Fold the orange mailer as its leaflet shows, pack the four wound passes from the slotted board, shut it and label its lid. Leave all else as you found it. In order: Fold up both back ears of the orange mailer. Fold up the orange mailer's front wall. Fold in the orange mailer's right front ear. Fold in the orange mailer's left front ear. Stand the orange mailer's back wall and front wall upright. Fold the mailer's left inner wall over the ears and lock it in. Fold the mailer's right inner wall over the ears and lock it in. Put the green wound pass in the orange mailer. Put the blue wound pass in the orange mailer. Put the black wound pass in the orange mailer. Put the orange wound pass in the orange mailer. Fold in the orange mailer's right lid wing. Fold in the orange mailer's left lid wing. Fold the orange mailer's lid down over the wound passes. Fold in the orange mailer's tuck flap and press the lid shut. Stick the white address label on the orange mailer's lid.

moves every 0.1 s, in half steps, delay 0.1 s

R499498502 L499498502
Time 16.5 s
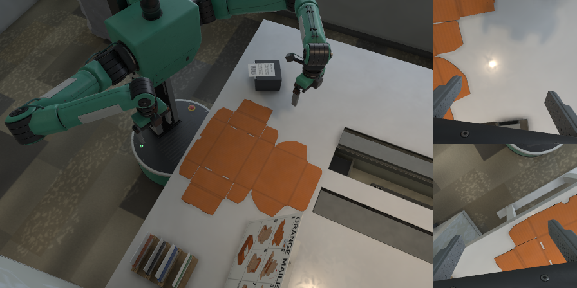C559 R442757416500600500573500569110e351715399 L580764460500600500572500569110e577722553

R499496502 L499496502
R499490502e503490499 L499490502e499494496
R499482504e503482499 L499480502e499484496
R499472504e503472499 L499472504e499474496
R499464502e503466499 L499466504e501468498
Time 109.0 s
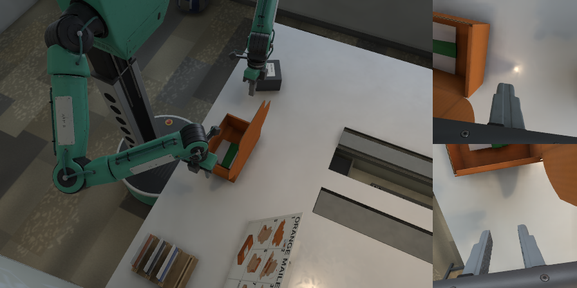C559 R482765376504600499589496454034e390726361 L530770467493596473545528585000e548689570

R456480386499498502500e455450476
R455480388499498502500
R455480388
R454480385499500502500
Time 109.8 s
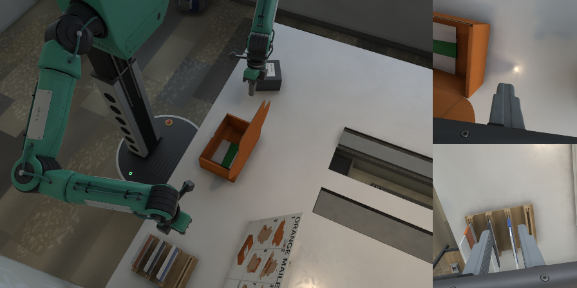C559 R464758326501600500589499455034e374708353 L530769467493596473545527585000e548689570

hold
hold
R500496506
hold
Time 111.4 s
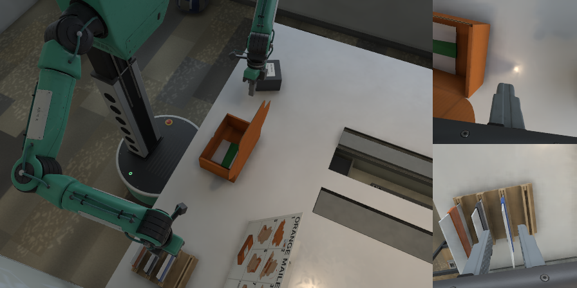C559 R459767315500600500589500455034e374710354 L530770467493596473545527585000e548689570

R497552501e509514505
R499530504e508508502
hold
hold
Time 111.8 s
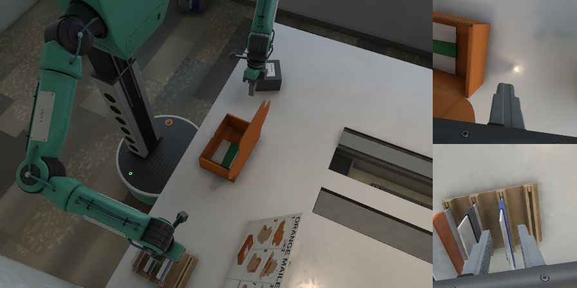C559 R458778314500600500589500455034e375713355 L530770467493596473545527585000e548689570

hold
R499498504500500500466
hold
hold
R499496502
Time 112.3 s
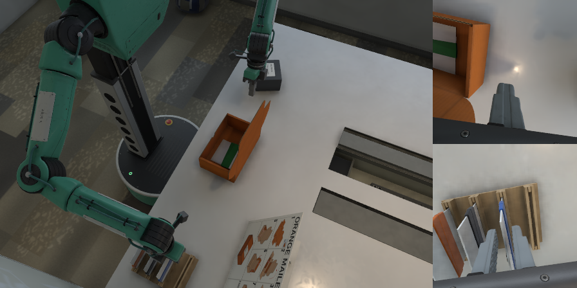C559 R458779315500600500589500455008e375713355 L530770467493596473545527585000e548689570

hold
hold
R499484504
R499462504
R497430503
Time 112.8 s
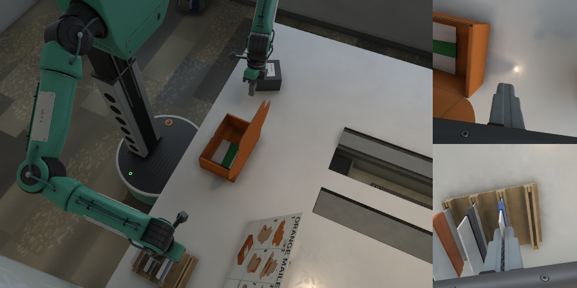C559 R458778315500600500589500455001e375713355 L530770467493596473545527585000e548689570

R497398503
R498376506
R501372511
R511394537501500498500
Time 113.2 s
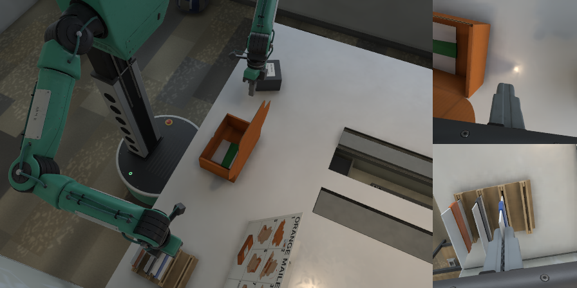C559 R458759315500600500589500455001e373706353 L530770467493596473545527585000e548689570

R527428573499500497500
R539462602497500495500
R546486615497502495500e516516503
R545500619497502495500
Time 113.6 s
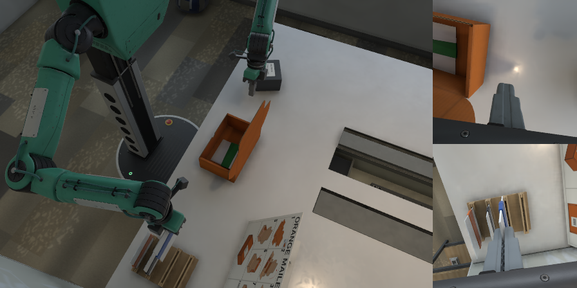C559 R464742327502600498589497455001e374704352 L530770467493596473545527585000e548689570

R546504621498500493500
R546508621500500494500
R547510619500500494500
R547514619497500495500
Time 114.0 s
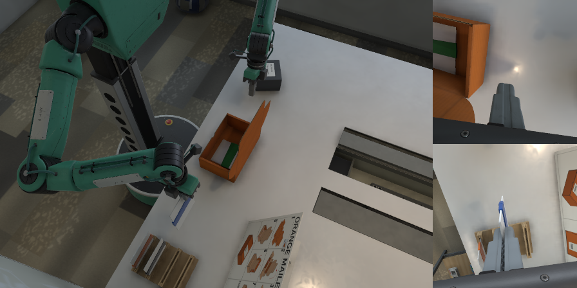C559 R474743352506600496589493454001e379710353 L530770467493596473545527585000e548689570

R547514617497502495500
R547514617498502493500e566524510
R545514617498500493500e569520513
R543514616497500495500e578532524
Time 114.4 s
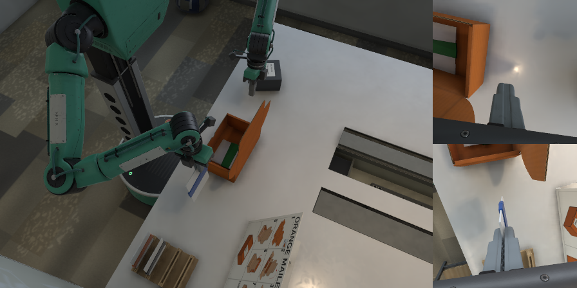C559 R484746376510599494588488454001e392718356 L530770467493596473545527585000e548689570

R545516619497500495500e584544534
R545516617498502493500
R545516617498502493500
R545522610497500491500
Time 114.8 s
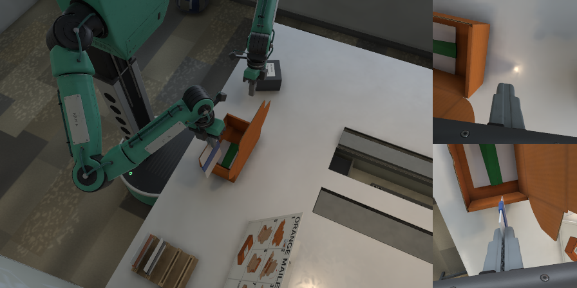C559 R494750401514599492587484454001e409726363 L530770467493596473545527585000e548689570

R546536600492500485500
R546558575487500475500
R542578540482500465500
R532588512480500462500
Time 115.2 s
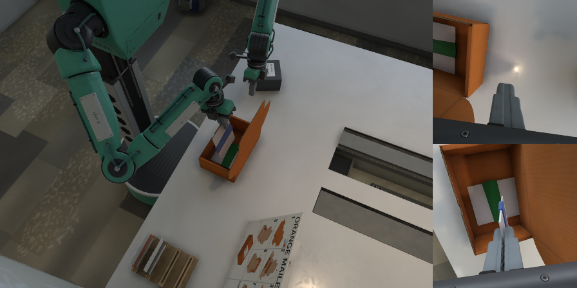C559 R504758421525596486584471454001e421735374 L530770467493596473545528585000e548689570

R523588499484500466500
R516578495487498475500e451544529
R511564493492498485500e457546537
R506542494497500491500e470536530
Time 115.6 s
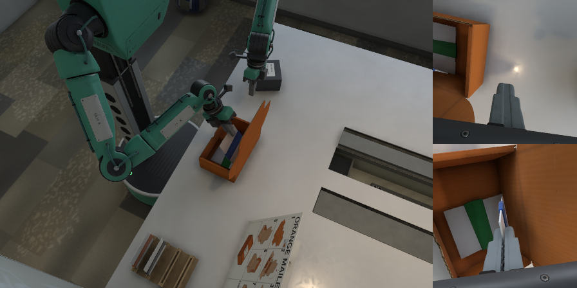C559 R510776423546585475575448460001e413744380 L530769467493596473545528585000e548689570

R500520494e485516514
hold
hold
hold
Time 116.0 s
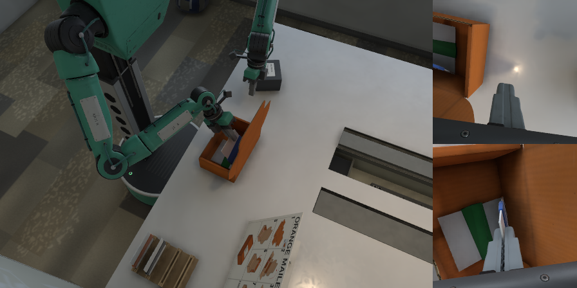C559 R511782422549583474573444460001e409749383 L530769467493596473545528585000e548689570

R498498499
hold
R499498497
hold
R498498499498500499500
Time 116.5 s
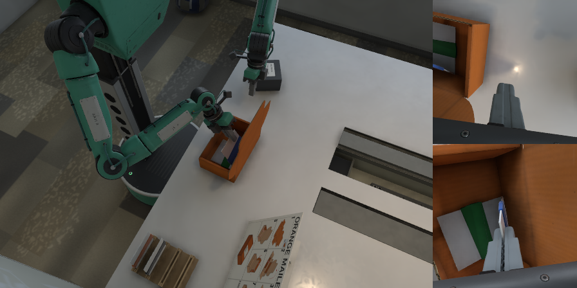C559 R511782422549583474573444460001e408749383 L530770467493596473545528585000e548689570

hold
hold
R503506499503500505540
R506514495505500510540
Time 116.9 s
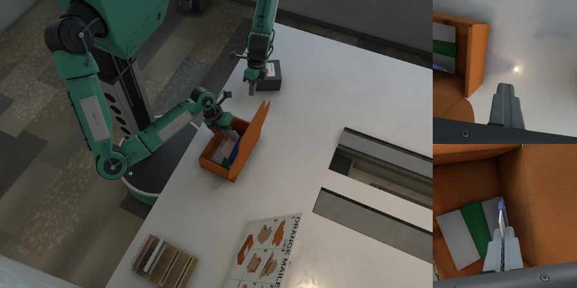C559 R511782422549583474573444461001e409749383 L530770467493596473545528585000e548689570

R501526498511500520540
R491534503514500528540
R485540508518500531540
R482540509517500533500
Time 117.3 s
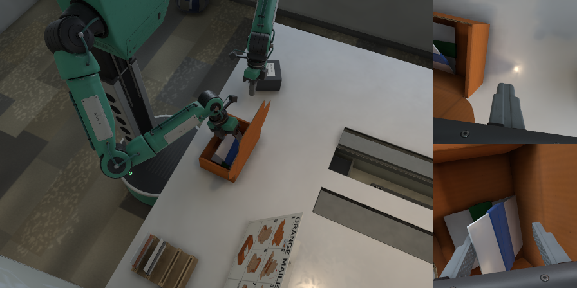C559 R511788422535592481581460457081e412749385 L530770467493596473545528585000e548689570

R487536508519500533500e531496510
R487532507519500533500
R486528506518500531500
R482518509514500528500
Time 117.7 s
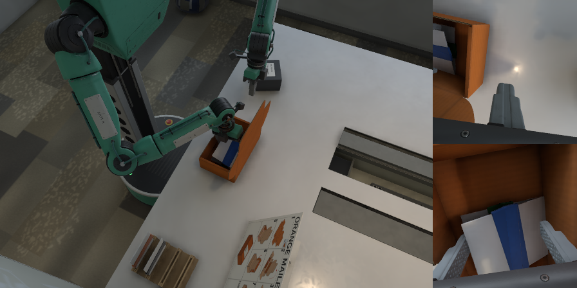C559 R508796423512599494587487453090e417749387 L530770467493596473545528585000e548689570

R487476507
R492432504
R497410501499500497500e519478481
R498414499497500495500
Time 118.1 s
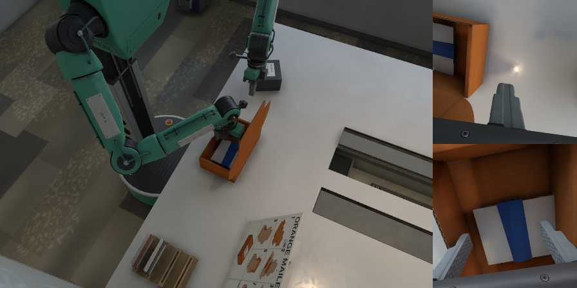C559 R506789424503600498588497452090e420748387 L530770467493596473545528585000e548689570

R498446499
R498480499
hold
hold
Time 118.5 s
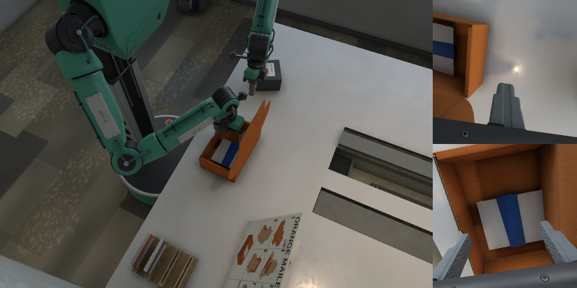C559 R507779424505600497588495453090e423745385 L530770467493596473545528585000e548689570

R469476465500500500460
R440452431500500500460
R426448408500500500460
R428456402500500500465e423460436
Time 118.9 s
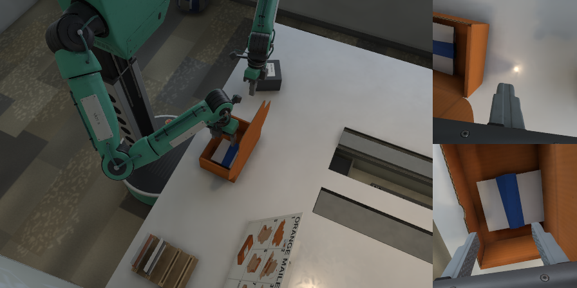C559 R499773415505600498588495453058e417743380 L530770467493596472545528585000e548689570

R434466396499498502500e423454438
R439474393501498503500e422452446
R440480391e420452454
R440480391501500503500e423450459
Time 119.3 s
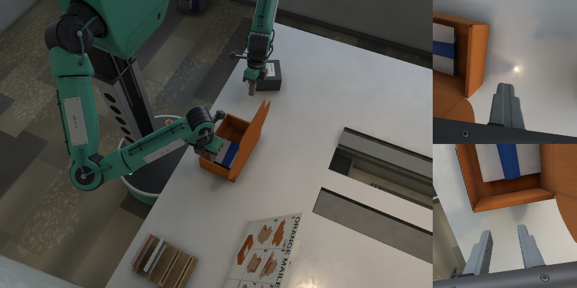C559 R486767393504600498588496453033e399734367 L530770467493596473545528585000e548689570

R441480394e427448465
R440482391499498502500
R442482392499498502500
R442482392
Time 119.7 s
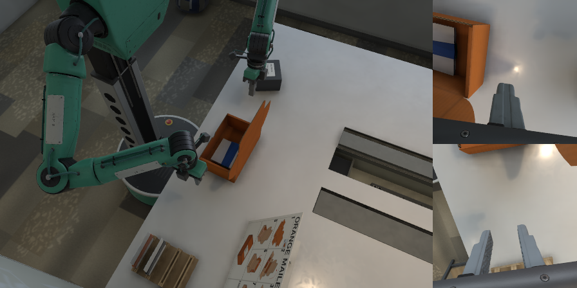C559 R474764369503600499589497454033e382723359 L530769467493596473545528585000e548689570

R443480394499500502500
R441480394
R442480392501498503500
R442480392
